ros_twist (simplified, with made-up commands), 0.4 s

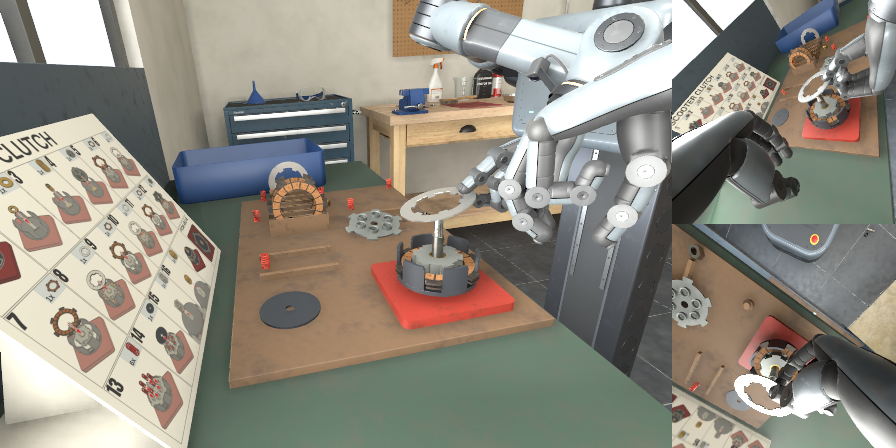R 513 180 154, 92 -25 -29, -27 9 -96, 0, tips 25 43 122, 24 56 123, 6 35 76, -12 33 68. L 570 357 184, 0 1 -100, -53 85 1, 26, tips 16 -26 124, 25 -68 125, 6 -68 125, -13 -40 66. Base. Camera 850 541 310, -35 -86 -38, -92 40 -6

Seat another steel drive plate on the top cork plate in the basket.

right_twist: {linear: {x: -0.002, y: 0.018, z: -0.072}, angular: {x: -0.06, y: -0.02, z: 0.04}}
right_gripper: {position: 0.000}
right_thumb: {thumb_x: 0.000, thumb_y: 0.000, thumb_z: 0.000}
right_index: {index_x: 0.000, index_y: 0.000, index_z: 0.000}
right_middle: {middle_x: 0.000, middle_y: 0.000, middle_z: 0.000}
right_ring: {ring_x: 0.000, ring_y: 0.000, ring_z: 0.000}
left_twist: {linear: {x: 0.000, y: 0.000, z: 0.000}, angular: {x: 0.00, y: 0.00, z: 0.00}}
left_gripper: {position: 0.026}
left_thumb: {thumb_x: 0.000, thumb_y: 0.000, thumb_z: 0.000}
left_index: {index_x: 0.000, index_y: 0.000, index_z: 0.000}
left_middle: {middle_x: 0.000, middle_y: 0.000, middle_z: 0.000}
left_ring: {ring_x: 0.000, ring_y: 0.000, ring_z: 0.000}
cmd_vel: {linear: {x: 0.000, y: 0.000}, angular: {z: 0.000}}
